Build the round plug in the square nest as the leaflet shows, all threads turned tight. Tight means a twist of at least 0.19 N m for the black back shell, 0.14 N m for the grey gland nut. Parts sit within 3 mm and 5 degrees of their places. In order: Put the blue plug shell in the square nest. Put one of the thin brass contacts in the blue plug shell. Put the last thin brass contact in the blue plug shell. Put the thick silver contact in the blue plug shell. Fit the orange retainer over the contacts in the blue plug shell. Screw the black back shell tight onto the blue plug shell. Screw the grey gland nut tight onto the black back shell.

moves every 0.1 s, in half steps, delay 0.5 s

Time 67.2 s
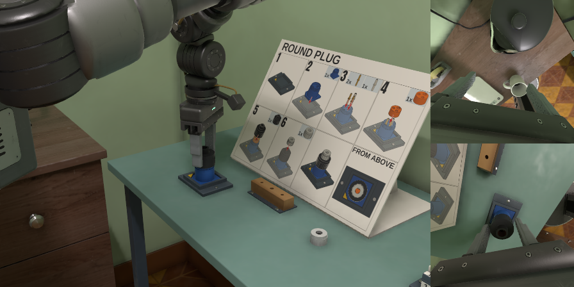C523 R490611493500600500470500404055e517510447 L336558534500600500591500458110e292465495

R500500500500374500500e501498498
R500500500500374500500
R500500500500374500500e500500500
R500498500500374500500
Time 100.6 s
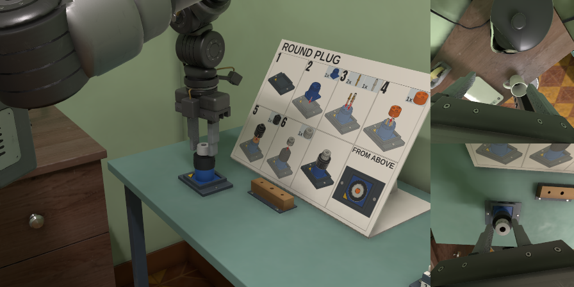C523 R491606494500600500583500444040e516505447 L336558534500600500591500458110e292464495

R500500500500374500500
R501500498500374500500e500500500
R500500500500374500500e503502499
R500500500500372500500
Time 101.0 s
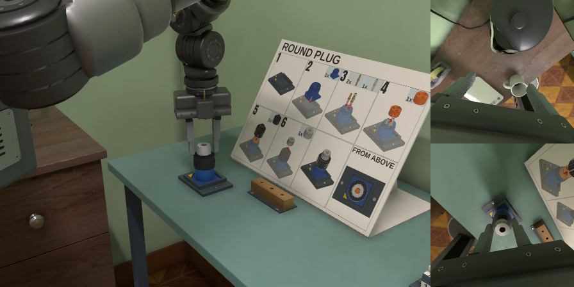C523 R490606494500600500596500528040e515505447 L336558534500600500591500458110e292465495

R500500500500378500500
R500500500500398500500
R500498500500424500460
R501498498500458500500
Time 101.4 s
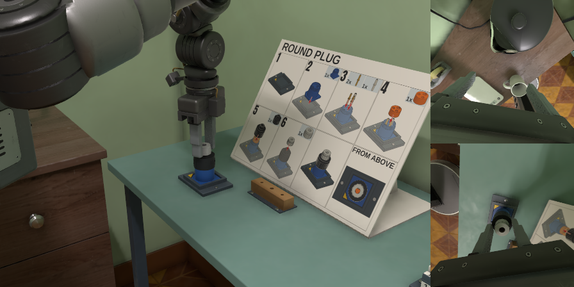C523 R490606494500600500540500592040e515505447 L336558534500600500591500458110e292465495

hold
R500500500
R500500500500504500500
R500500500500524500500
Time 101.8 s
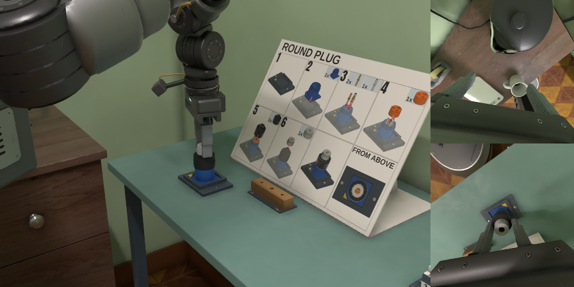C523 R491607494500600500466500594040e514503447 L336558534500600500591500458110e292464495

R500500500500550500500
R500500500500584500500
R500500500500610500500
R500500500500624500500e511522496
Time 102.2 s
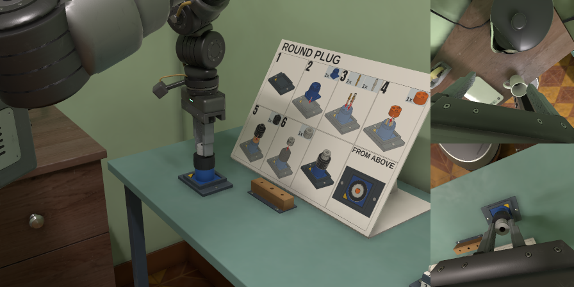C523 R491606494500600500454500589028e514502447 L336558534500600500591500458110e292464495

R498500499500622500500
R498500499500596500500
R500500500499566502500
R500500500501548503500
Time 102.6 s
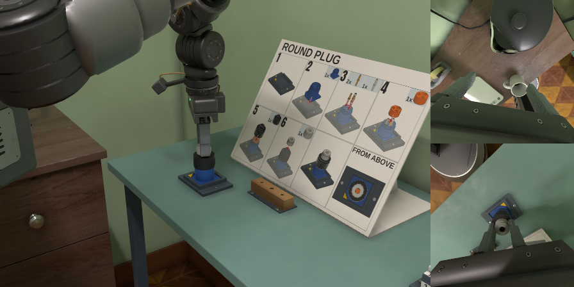C523 R491606494500600500494500600028e515504447 L336558534500600500591500458110e292464495

R498500499502542501500
R498500499500542500500
R498500499500548500500
R500500500500576500500e503508499
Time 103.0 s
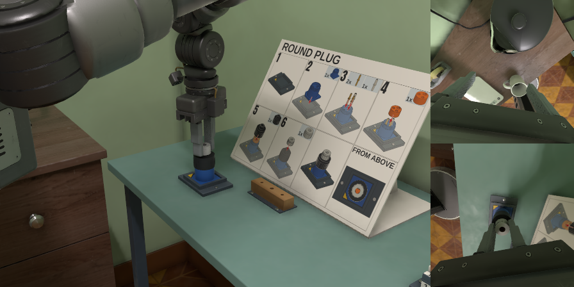C523 R491606494501600500563500578028e517508447 L336558534500600500591500458110e292465495

R500500500500604500500
R500500500499622502500
R500500500502628501500e506516496
R497500501502630501500e500502500
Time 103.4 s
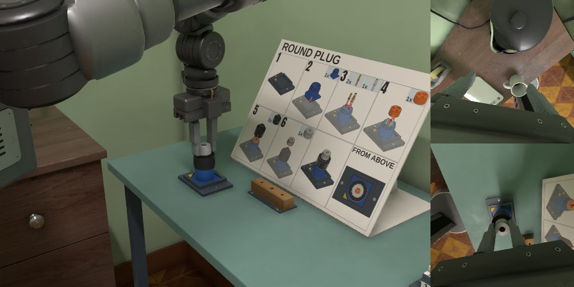C523 R491607494500600500583500555028e518510446 L336558534500600500591500458110e292465495

R499500502500628500500
R499500502500628500500e500498500
R499500502502628501500e501498498
R500500500503630499500
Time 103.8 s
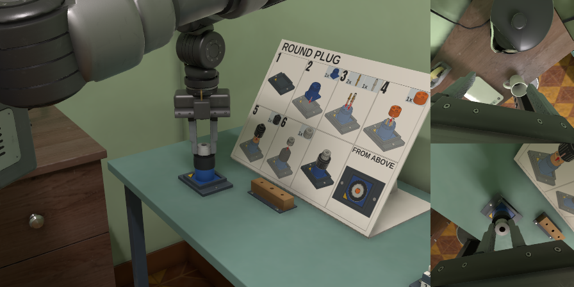C523 R491607493500600500597500477028e519514446 L336558534500600500591500458110e292465495

R500500500503628499500e500502500
R500500500502628501500
R500500500500630500500e501492498
R500500500500630500500e496498503
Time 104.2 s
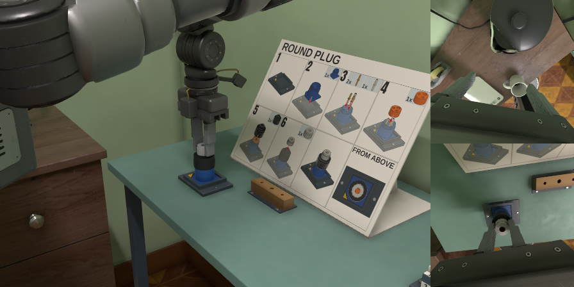C523 R491607493500600499544499410028e519513446 L336558534500600500591500458110e292465495

R500500500500628500500
R502500501500628500500e500498500
R502500501500630500500
R500500500501628498500e500500500
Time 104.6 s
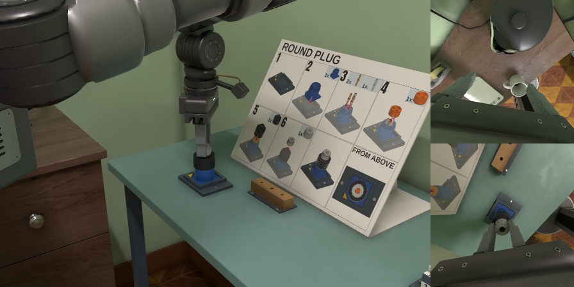C523 R490607493500600500469500405028e519514445 L336558534500600500591500458110e292465495

R500500500501624498500e501496498
R500500500500602500500
R500500500500576500500
R500500500500542500500
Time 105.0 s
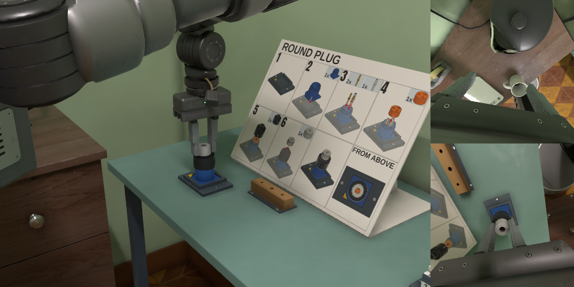C523 R490607494500600500407499463028e519514445 L336558534500600500591500458110e292465495

R500500500500516500500
hold
hold
R500500500500498500512
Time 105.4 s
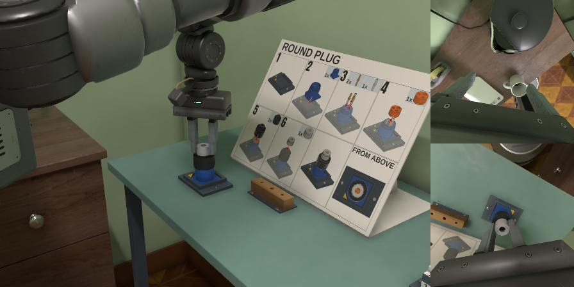C523 R490607494500600500410500543028e519515445 L336558534500600500591500458110e292465495

R500500500500494500500
R500500500500474500500e497490501
R500500500500450500500
R501500498500416500500
R500498500500392500500e495480502
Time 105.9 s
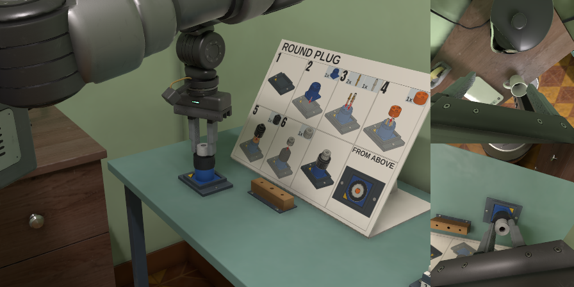C523 R490607494500600500413500549028e520515445 L336558534500600500591500458110e292465495

R500500500500376500500
R500500500500374500500e488474506
R500500500500372500500
R500498500500372500500
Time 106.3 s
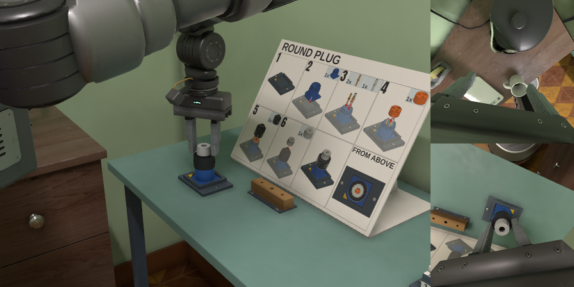C523 R490607494500600500406500534040e519514446 L336558534500600500591500458110e292465495

R501498498500372500500e489476504
R500500500500370500500e492484503
R500500500500372500500
R500500500500372500500e497496501
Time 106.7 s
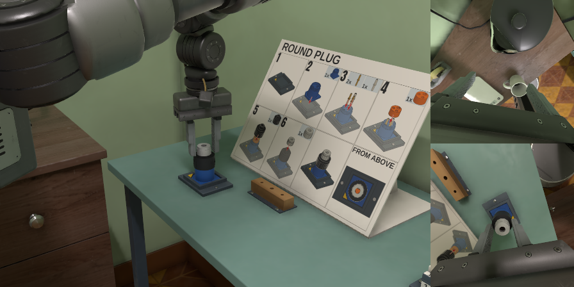C523 R491607494500600500410500457040e518510446 L336558534500600500591500458110e292465495

R500498500500372500500e503504499
R500500500500372500500
R500500500500372500500e504502497
R500500500500372500500
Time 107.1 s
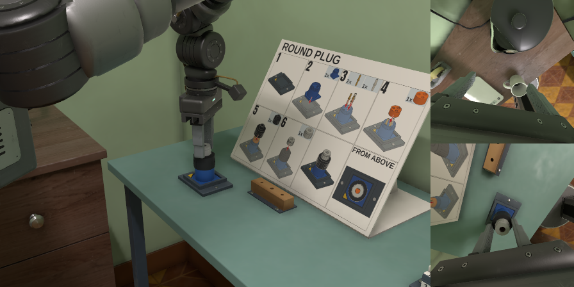C523 R491607494500600500476500403040e516506447 L336558534500600500591500458110e292464495

R498500499500372500500e504504497
R500500500500372500500
R501500498499372502500e503504499
R500500500499372502500
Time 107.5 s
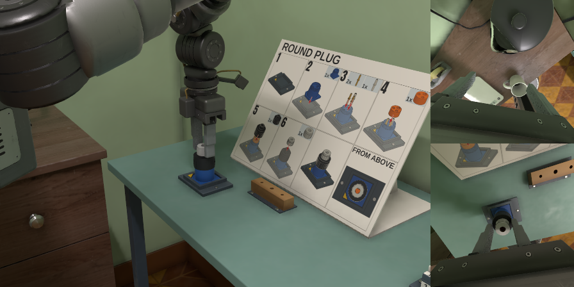C523 R491607494500600500568500427040e515506447 L336558534500600500591500458110e292465495

R500500500500372500500e500500500
R500500500500372500500e500500500
R501500498500372500500e504502497
R500500500500372500500e503502499
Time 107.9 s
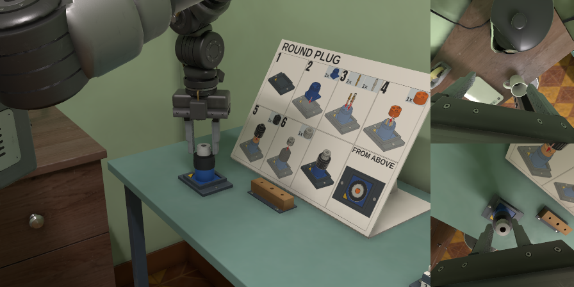C523 R491607494500600500600500505040e515506447 L336558534500600500591500458110e292465495

R500500500500372500500
R500500500500376500500
R500500500500398500500
R500498500500426500460
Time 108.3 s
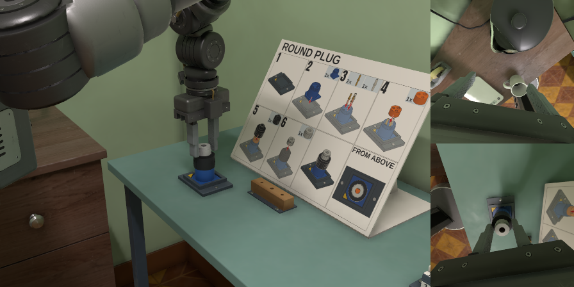C523 R490607494500600500568500573040e515506447 L336559534500600500591500458110e292465495

R500498500500458500500
hold
hold
R500500500499504502500
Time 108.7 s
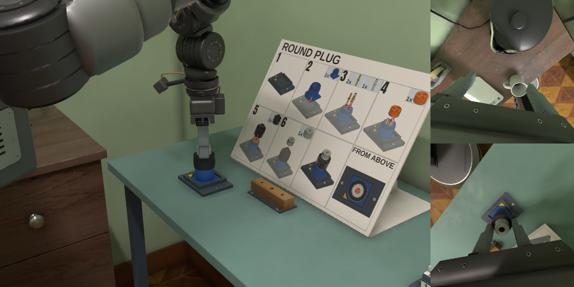C523 R491607494500600500488500599040e515504447 L336558534500600500591500458110e292464495

R501500498499524502500
R501500498500550500500
R498502499500584500500
R498500499500610500500
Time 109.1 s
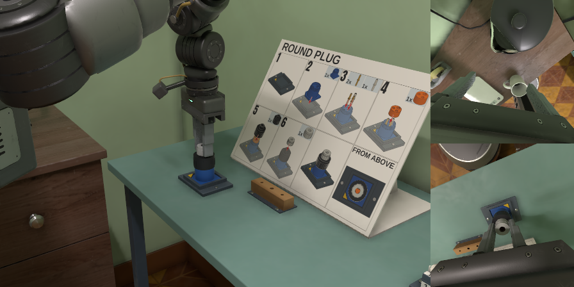C523 R491607494500600500454500589029e514503448 L336558534500600500591500458110e292464495

R500500500500624500500
R500500500500626500500e508520497
R500500500499630502500
R498500499500630500500
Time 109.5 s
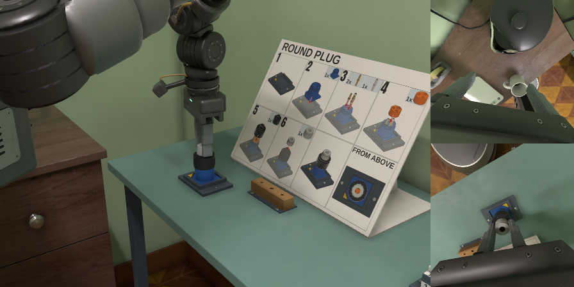C523 R491607494500600500475500597029e515505447 L336558534500600500591500458110e292464495

R498502499500628500500
R498502499500626500500
R500500500502628501500e509520495
R500500500502630501500e506512496
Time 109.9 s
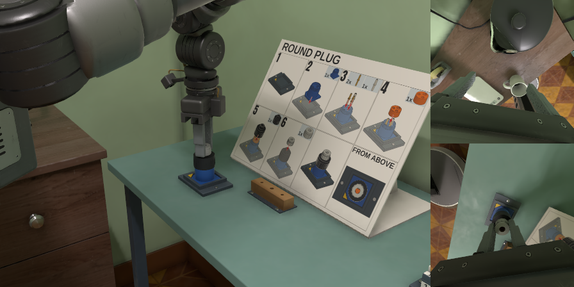C523 R491607494500600500546500589029e517508447 L336558534500600500591500458110e292465495

R499500502501628503500e500500500
R499500502500628500500
R499500502500628500500e500498500
R499500502502630501500e501498498
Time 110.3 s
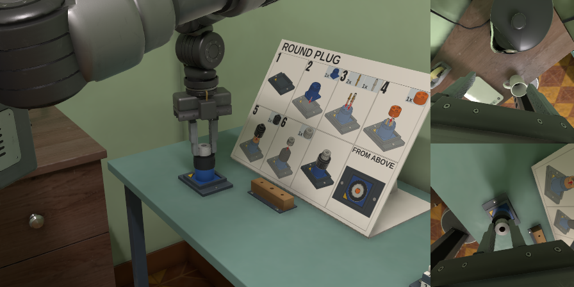C523 R491607494501600500598499521029e519513446 L336558534500600500591500458110e292465495

R500500500502630501500e501498498
R500500500502628501500e501498498
R500500500500628500500
R499500502500628500500e500500500
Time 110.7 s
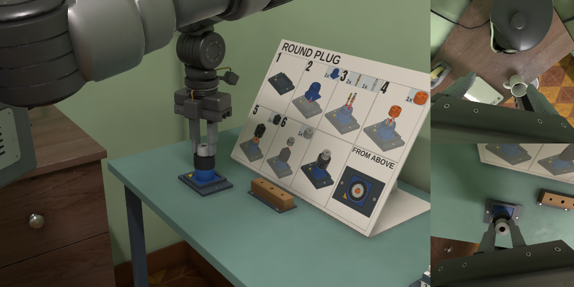C523 R491607493500600499579500438029e519514446 L336558534500600500591500458110e292464495

R500500500501628498500e500500500
R500500500501628498500e500500500
R500500500500628500500e500500500
R502500501500628500500
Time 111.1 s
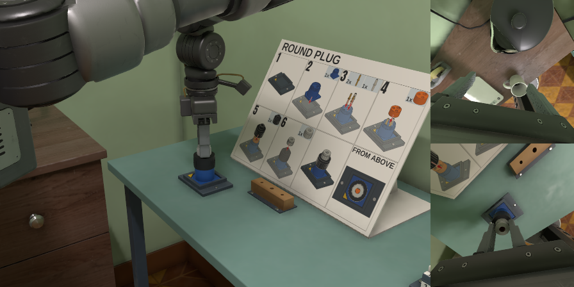C523 R490607493500600500501500400029e519514445 L336558534500600500591500458110e292464495

R500500500500628500500e501494498
R500500500500624500500
R500500500501604498500e500500500
R500500500500576500500
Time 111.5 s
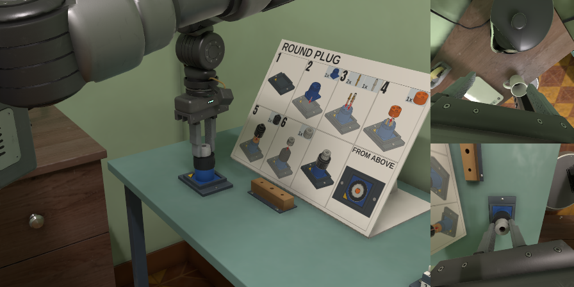C523 R490607494500600500424500435029e519514446 L336558534500600500591500458110e292465495

R500500500500542500500
R500500500500516500500
hold
hold
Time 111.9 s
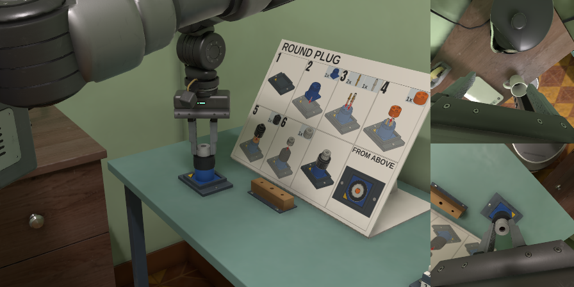C523 R490607494500600500401500516029e519514445 L336558534500600500591500458110e292465495

R500500500500498500512
R500500500500494500500
R500500500500474500500
R501500498500450500500
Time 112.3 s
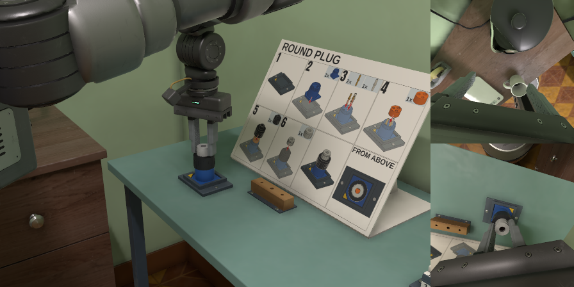C523 R490607494500600500413500549029e519515445 L336558534500600500591500458110e292465495

R501500498500420500500e495484502
R500500500500396500500
R500500500500384500500
R500500500500380500500e491480505
R500498500500380500500
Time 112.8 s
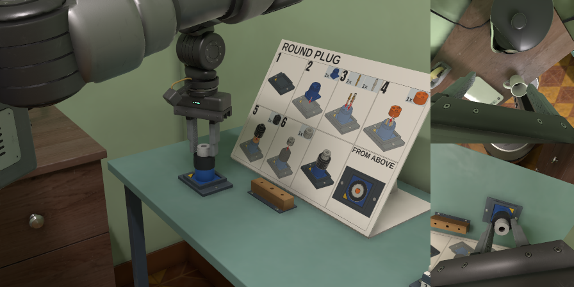C523 R490607494500600500408500539041e519515445 L336558534500600500591500458110e292465495

R500498500500380500500e489474504
R498500499500382500500
R500500500500380500500
R500500500500380500500
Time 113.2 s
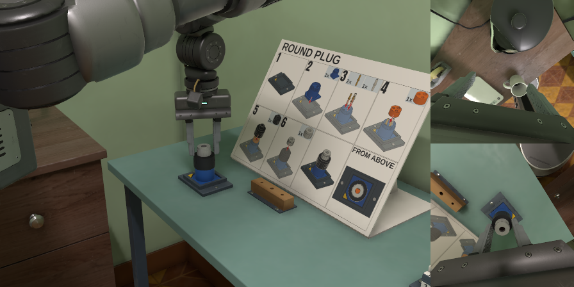C523 R491607494500600500402500480041e518512446 L336558534500600500591500458110e292465495

R500500500500382500500e497492501
R501500498500382500500
R500500500500382500500e503502499
R500500500500380500500
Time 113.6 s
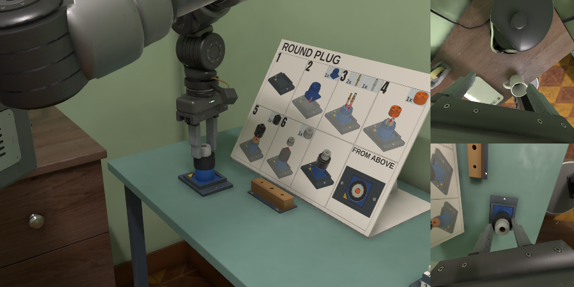C523 R490607494500600500447500415041e516508447 L336559534500600500591500458110e292465495

R500500500500384500500e503506499
R500500500500402500500
R500500500500428500460
R500498500500460500500
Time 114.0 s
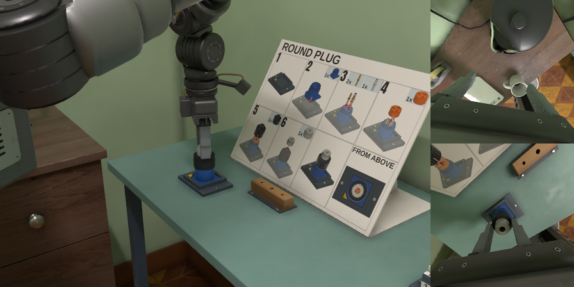C523 R490607494500600500526500404041e515506447 L336558534500600500591500458110e292465495

R500498500500484500500
hold
R500500500500504500500
R500500500500524500500
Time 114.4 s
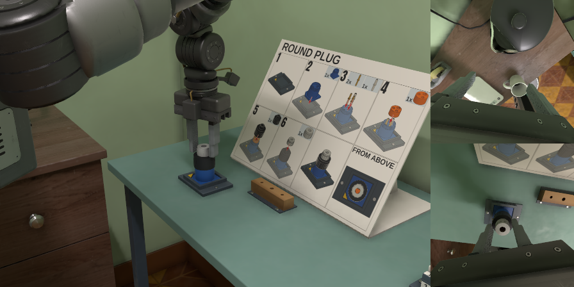C523 R490607494500600500586500449041e516506447 L336559534500600500591500458110e292465495

R500500500500550500500
R500500500500582500500
R500500500500608500500
R500500500500622500500
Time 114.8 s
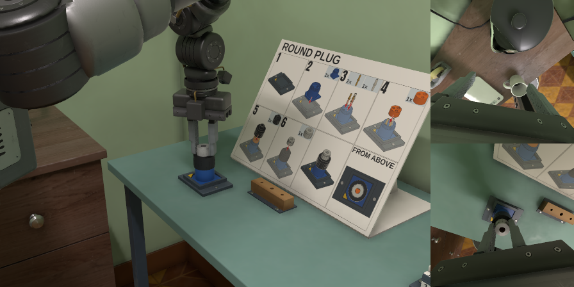C523 R491607494500600500594500466028e515505447 L336558534500600500591500458110e292465495

R500500500502624501500e512520493
R500500500502624501500
R498500499500626500500
R498500499500626500500
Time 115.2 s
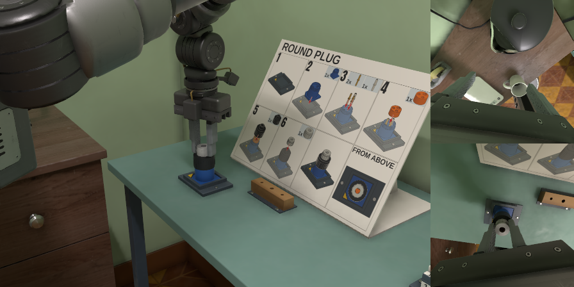C523 R491607494500600500579500438028e516507447 L336558534500600500591500458110e292465495

R500500500500626500500e503508499
R500500500502626501500e501496498
R500500500500622500500
R499500502500604500500e500500500
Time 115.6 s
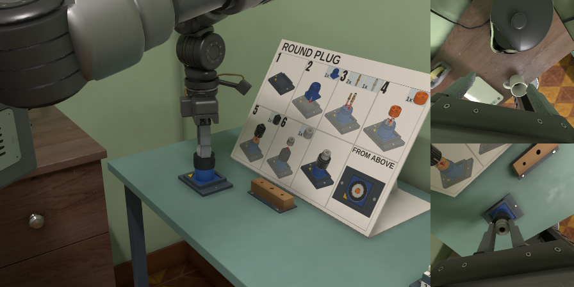C523 R491607494500600500506500400028e518512446 L336558534500600500591500458110e292465495

R499500502500584500500e501492498
R500500500502566501500
R500500500502552501500
R499500502502542501500
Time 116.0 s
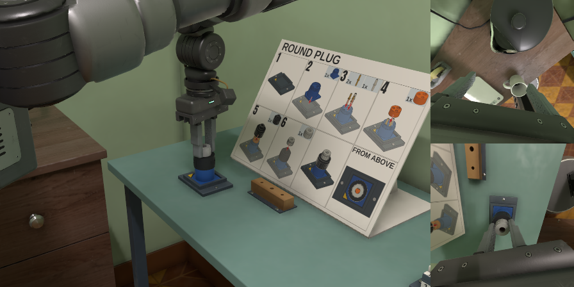C523 R491607494500600500428500430028e519514446 L336558534500600500591500458110e292465495

R499500502500534500500
R499500502500528500500
R499500502500522500500
R500500500502514501500
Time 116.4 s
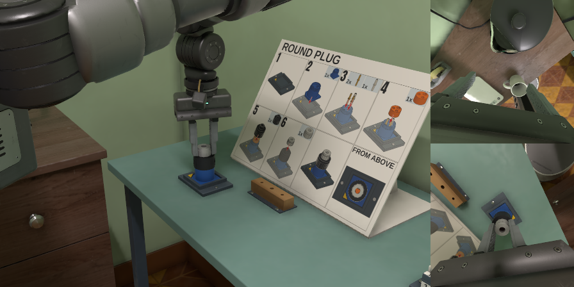C523 R491607493500600500401500485028e519514446 L336558534500600500591500458110e292465495

hold
hold
hold
R499500502500500500512
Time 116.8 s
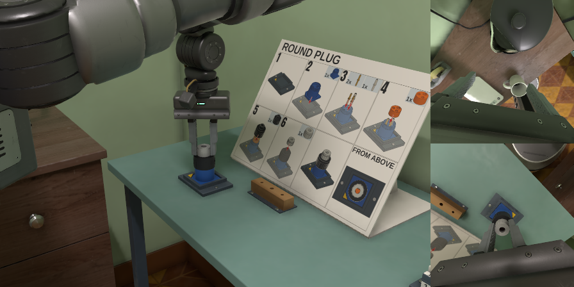C523 R491607493500600499400500509028e519516446 L336558534500600500591500458110e292465495

hold
hold
hold
hold
hold
